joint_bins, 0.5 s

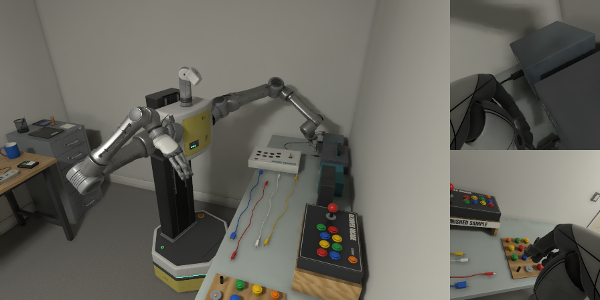R joints 4 84 49 131 -92 101 -121, 381 -380 334, 18 18 -97, 94 -33 12, 104, tips 9 -10 133, 25 112 135, 7 113 135, -11 113 131. L joints 85 83 -112 82 -110 71 -44, 571 630 35, 22 7 -97, 29 -96 0, 0, tips 19 -45 122, 19 -58 123, 7 -49 67, -11 -47 60. Torso joints 643. Base. Camera 1080 -1024 904, -53 71 -47, 80 60 -1

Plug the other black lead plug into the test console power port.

128 128 128 128 128 128 128 255 128 128 128 128 128 128 128 128 128 128 128 128 128 128 128 131 126 129 136 24 126 140 129 127 117 129 128 129 134 128 130 135 128 128 128 128
